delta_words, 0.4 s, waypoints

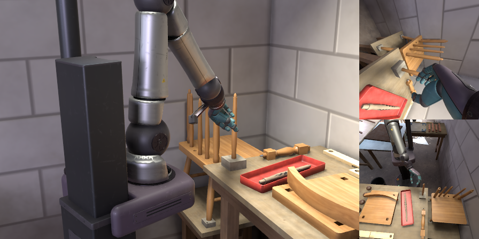R 172 411 1349, 69 70 18, -38 14 91, 33, tips 15 23 124, 21 71 125, 4 71 126, -13 71 122, -27 73 109. Base. Camera 595, 0 27 96, 100 1 0

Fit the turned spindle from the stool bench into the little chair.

R left 43 down 11 away 52 tipaway 13 cw 5 tipright 24 open 1t500499500i500500500m500500500 B500500500
